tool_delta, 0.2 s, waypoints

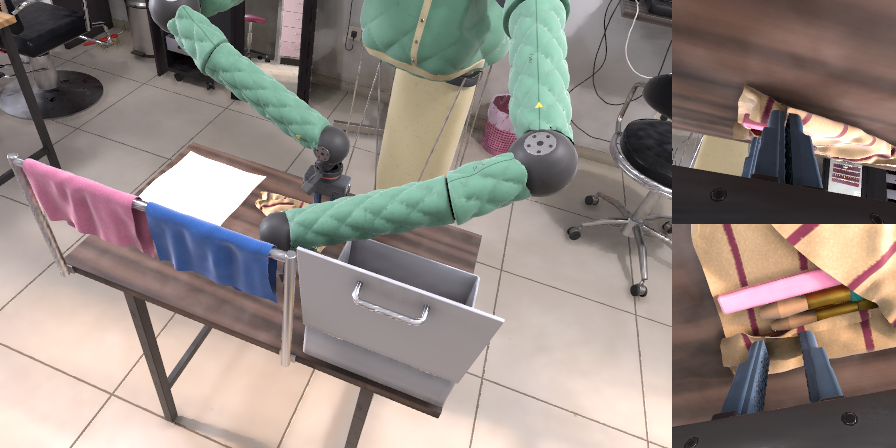R 52 863 943, 0 100 0, -94 0 35, 28. L 5 854 820, 23 74 63, -94 0 35, 2. Camera 1653, 7 69 72, 100 -10 0

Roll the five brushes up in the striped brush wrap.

R500501500500500500497 L500500500500500500503
